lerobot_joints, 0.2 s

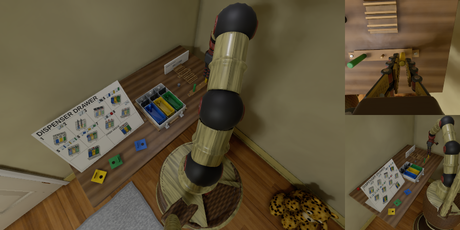R joints 53 30 24 78 0 49 -54, 425 -524 84, 0 1 -100, 1 -100 -1, 13. Torso joints 203. Base. Camera 26 141 858, 36 -32 -87, -66 -75 0
{"j1.pos": 53.2, "j2.pos": 30.0, "j3.pos": 23.6, "j4.pos": 77.9, "j5.pos": 0.2, "j6.pos": 48.9, "j7.pos": -53.9, "grip.pos": 10, "t1.pos": 203.2, "forward.pos": 0.0, "left.pos": 0.0, "turn_left.pos": 0.0}

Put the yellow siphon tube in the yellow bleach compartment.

{"j1.pos": 53.2, "j2.pos": 30.0, "j3.pos": 23.6, "j4.pos": 77.9, "j5.pos": 0.2, "j6.pos": 48.9, "j7.pos": -53.9, "grip.pos": 0, "t1.pos": 203.2, "forward.pos": 0.1, "left.pos": 0.1, "turn_left.pos": 0.0}
